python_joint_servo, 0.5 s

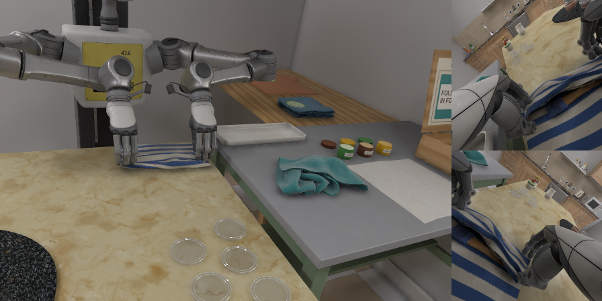R joints 90 51 -85 131 56 -89 110, 579 -67 790, 0 0 -100, 99 -13 0, 38, tips 14 23 134, 25 78 135, 7 78 136, -11 78 131. L joints 79 62 -76 130 53 -76 83, 606 133 790, 0 0 -100, -99 14 0, 38, tips 14 -24 134, 25 -78 135, 7 -78 135, -11 -78 131. Torso joints 466. Base. Camera 1417 -284 1245, -76 48 -44, 48 87 13
right.servo_j([1.574, 0.884, -1.478, 2.289, 0.976, -1.549, 1.923])
right.gripper.move(0.038)
right.move_thumb(0.014, 0.023, 0.134)
right.move_index(0.025, 0.078, 0.135)
right.move_middle(0.007, 0.078, 0.136)
right.move_ring(-0.011, 0.078, 0.131)
left.servo_j([1.379, 1.084, -1.321, 2.271, 0.919, -1.326, 1.455])
left.gripper.move(0.038)
left.move_thumb(0.014, -0.024, 0.134)
left.move_index(0.025, -0.078, 0.135)
left.move_middle(0.007, -0.078, 0.135)
left.move_ring(-0.011, -0.078, 0.131)
torso.move(0.466)
base.move(0.000, 0.000, 0.000)

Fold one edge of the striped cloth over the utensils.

right.servo_j([1.576, 0.885, -1.476, 2.298, 0.979, -1.554, 1.929])
right.move_thumb(0.014, 0.024, 0.134)
right.move_middle(0.007, 0.078, 0.135)
left.servo_j([1.380, 1.087, -1.320, 2.279, 0.921, -1.330, 1.458])
left.gripper.move(0.037)
left.move_thumb(0.014, -0.023, 0.134)
left.move_index(0.025, -0.077, 0.136)
left.move_ring(-0.012, -0.079, 0.132)
